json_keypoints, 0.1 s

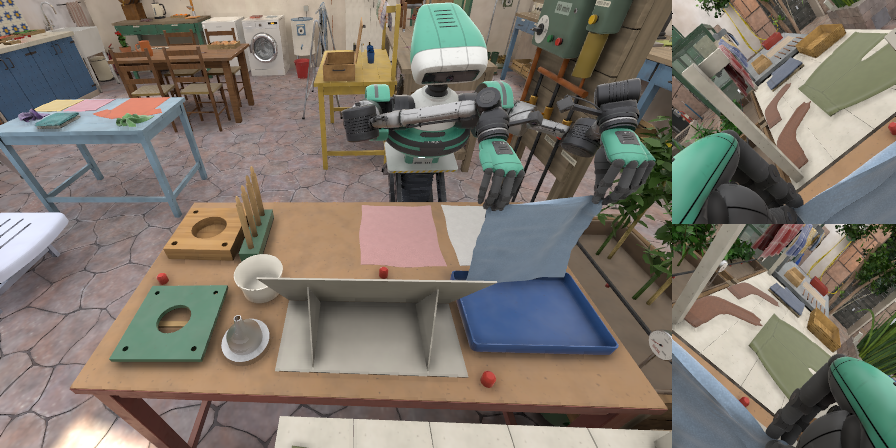R 659 19 280, 25 -4 -97, 97 6 25, 0, tips 14 35 124, 20 48 124, 4 51 124, -13 46 122, -28 49 109. L 662 218 301, 24 -8 -97, -96 13 -25, 0, tips 12 -45 124, 22 -52 126, 3 -52 127, -13 -47 122, -27 -49 109. Base. Camera 1224 -306 696, -77 -4 -63, -2 100 -3
{"right": {"points": [628.2, 23.5, 396.4, 648.9, 18.4, 277.9, 668.2, 19.5, 282.9], "thumb": [14.3, 34.8, 123.8], "index": [19.9, 47.5, 124.5], "middle": [3.8, 51.3, 124.2], "ring": [-12.5, 46.5, 122.0], "little": [-27.9, 49.1, 109.4]}, "left": {"points": [633.5, 227.4, 416.9, 652.5, 219.5, 298.3, 671.7, 216.8, 303.2], "thumb": [12.3, -44.7, 123.8], "index": [22.1, -52.2, 126.2], "middle": [3.4, -51.7, 127.3], "ring": [-12.6, -46.6, 121.9], "little": [-27.2, -49.0, 109.4]}, "base": [0.0, 0.0, 0.000]}

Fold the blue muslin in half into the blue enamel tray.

{"right": {"points": [630.6, 23.9, 376.1, 652.4, 17.7, 257.9, 671.7, 18.9, 263.1], "thumb": [16.1, 46.3, 120.2], "index": [20.0, 39.7, 121.7], "middle": [3.9, 50.7, 123.6], "ring": [-12.5, 46.4, 122.0], "little": [-27.0, 49.3, 109.3]}, "left": {"points": [636.0, 229.0, 396.2, 655.3, 220.0, 277.6, 675.0, 217.3, 282.8], "thumb": [16.5, -59.2, 118.5], "index": [19.8, -37.7, 120.5], "middle": [4.9, -43.4, 123.6], "little": [-27.0, -49.6, 109.3]}, "base": [0.0, 0.1, 0.000]}
